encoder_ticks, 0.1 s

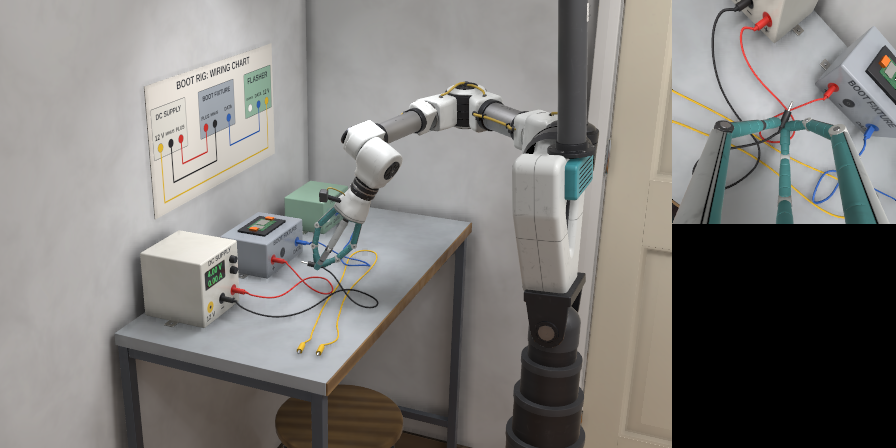R joints 96 41 -96 115 -116 71 -28, 564 -53 66, 47 13 -88, 29 -96 1, 5, tips 0 -12 199, 4 6 197, -6 5 197. Torso joints 302. Base. Camera -355 1669 914, 42 -83 -36, -89 -45 -1
3146,2518,961,3357,727,2861,1730,5,0,-12,199,4,6,197,-6,5,197,302,0,0,2048

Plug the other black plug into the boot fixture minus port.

3140,2534,968,3233,819,2894,1725,0,0,1,194,-5,-4,192,4,-3,192,303,0,0,2048
